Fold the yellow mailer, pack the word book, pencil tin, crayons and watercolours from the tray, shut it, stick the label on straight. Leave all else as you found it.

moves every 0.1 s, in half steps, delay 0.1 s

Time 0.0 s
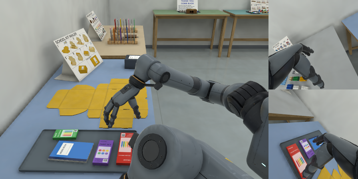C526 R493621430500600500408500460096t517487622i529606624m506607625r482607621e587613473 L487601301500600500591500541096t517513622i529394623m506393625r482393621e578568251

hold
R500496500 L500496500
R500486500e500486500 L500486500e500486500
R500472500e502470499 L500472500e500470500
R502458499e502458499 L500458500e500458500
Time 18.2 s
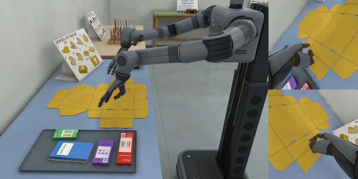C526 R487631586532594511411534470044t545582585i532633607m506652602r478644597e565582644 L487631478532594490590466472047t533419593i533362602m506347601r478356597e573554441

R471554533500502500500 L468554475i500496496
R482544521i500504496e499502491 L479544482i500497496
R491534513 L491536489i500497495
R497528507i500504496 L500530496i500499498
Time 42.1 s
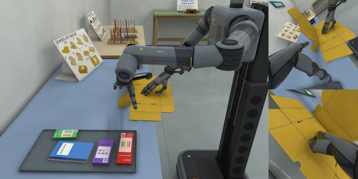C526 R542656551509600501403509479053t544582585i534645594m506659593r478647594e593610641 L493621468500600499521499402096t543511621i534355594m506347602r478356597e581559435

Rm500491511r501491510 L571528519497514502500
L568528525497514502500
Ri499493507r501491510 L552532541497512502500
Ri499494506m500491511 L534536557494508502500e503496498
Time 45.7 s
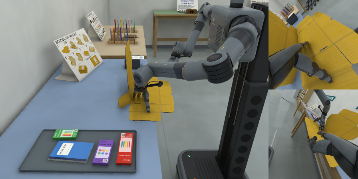C526 R566651606487597479450476417049t544582585i533643596m506653602r478646595e633554680 L512653511497599484507484402096t543512621i534355593m506344598r478356597e577573442

R553546471494490502500
R538544448496496500500
R524538433498502501500
R513534428500504500500
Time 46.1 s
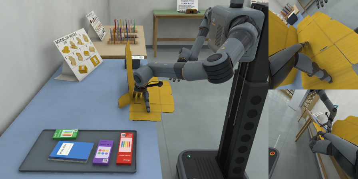C526 R579661600487595473459470414049t544582585i533643596m506653602r478644597e641563678 L512653511497599484507484402096t543512621i534355593m506344597r478356597e577573442

R505528430499506498500
R498522437499506498500
R492518443500506500500
R487516449500506500500
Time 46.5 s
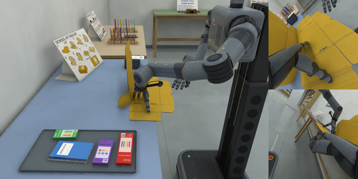C526 R581667585486595473456469416049t544582585i533643596m506653602r478644597e642578674 L512653511497599484507484402096t543512621i534355593m506344597r478356597e577573442

R484512456
R480508458499502498500
R479504459
R479500459502500499500
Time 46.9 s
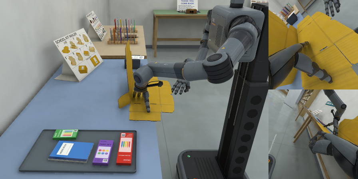C526 R578669574485595474453470417049t545582585i533643596m506653602r478644597e639587670 L512653511497599484507484402096t543512621i534355593m506344597r478356597e577573442

R481490462r500501499
R484476467502498499500r500502498
R485462472502496499500
R479450475502492499500r500504496
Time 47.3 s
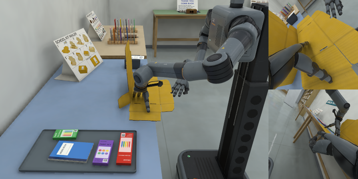C526 R575667566486596475453471416049t545582585i533643596m506653602r478643599e632592669 L512653511497599484508484402096t543512621i534355593m506344597r478356597e576573442

R472444478503490498500r499505493
R460442482503488498500r499506493
R451446486505486497500r500503495
R441452490507484496500r500504494
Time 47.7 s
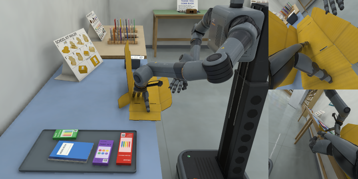C526 R570657562488597477459474413049t544582585i533643596m506653602r478644597e617587672 L511653511497599483508484402096t543512621i534355593m506343597r478356597e576573442

R432460494507484493500r500503495
R425466498508484490500r499506493
R427472501512486485500r500504496
R432476505518488479500r500502499e396408464
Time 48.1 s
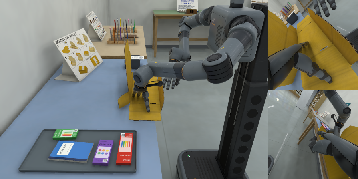C526 R558649560496598482470481406049t544582585i533643596m506653602r478643597e592573671 L511653511497599483508484402096t543512621i534355593m506343597r478356597e576573442

R438482506521490473500r500500501
R440488507523494469500r500499501
R447492505525498468500r500498502e428446439 Le494504506
R457498503526500469500r500500499
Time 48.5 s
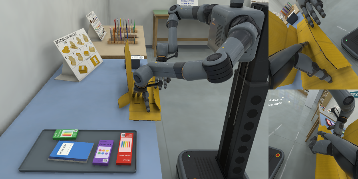C526 R547645562515599497478500402049t545582585i533643596m506653602r478645596e571553661 L511653511497599483508484402096t543512621i534355593m506343597r478356597e576573442

R472500501518502477500r500499500
Rr500498502
R489510502503506498500r500496505 L501516497493502497500m500503504
R504512502493508511500 Lm500504505
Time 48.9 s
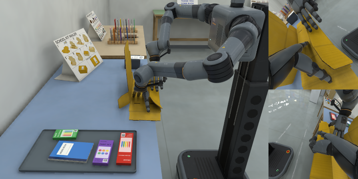C526 R544644563528596508482513402049t545582585i533643596m506653602r478646595e564551654 L512653511497599483509483402096t542511621i534355593m506343597r478356597e576573442

R520512502485510521500
R536512501482512523500r500497505 L503514498m500505507
R547512499480512525500 Lm500508509
R551516498480512525500 Lm500508510
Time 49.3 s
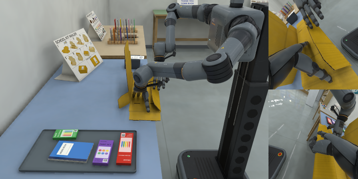C526 R548645562513599496477499403049t544582585i533643596m506653602r478644598e572554661 L511653511497599483508483402096t543511621i534355593m506343596r478356597e576573442

R557522504481514522500r500499500e607588548
R564526511483518518500r500503495e615576539
R563522531487516513500r500503495e612540535
R552516559490510506500r500503497
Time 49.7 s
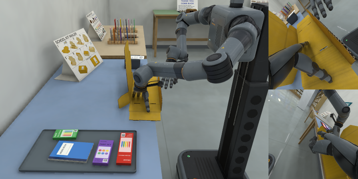C526 R559649562495598481468480407049t544582585i533643596m506653602r478642599e593571672 L511653511497599483508484402096t543512621i534355593m506343597r478356597e576573442

R536508583r500501500
R521498600497498499500r500500501
R511492611498494501500r500499501
R509492615498494501500
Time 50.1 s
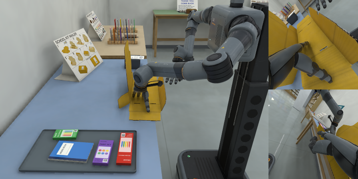C526 R567650578491597476465475410049t545582585i533643596m506653602r478645596e613564679 L511653511497599483508484402096t543512621i534355593m506344597r478356597e576573442

R505490613499498498500
R500486612501502497500
R489480609505510497500
R479476608510516496500
